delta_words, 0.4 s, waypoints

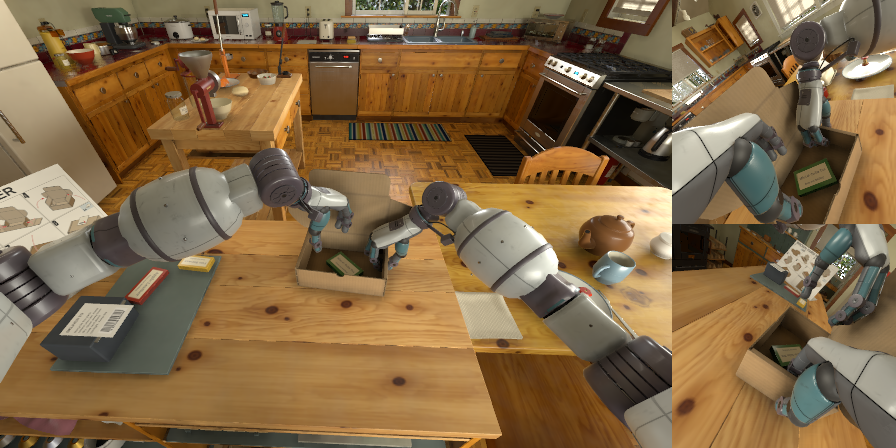R 139 620 531, -1 100 -1, -99 0 11, 3, tips 21 47 152, 29 71 154, 5 70 151. L -14 497 523, 2 100 2, -66 3 -75, 74, tips 22 -11 153, 30 -105 155, 6 -105 154. Base. Head 9 41. Camera 647, 0 66 75, 100 0 0

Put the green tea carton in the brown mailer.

R left 1 up 1 tipaway 0 close 3t500520492i500484494m501489494 L left 105 up 3 near 11 cw 12 open 1i500500500m500500501 B500500500
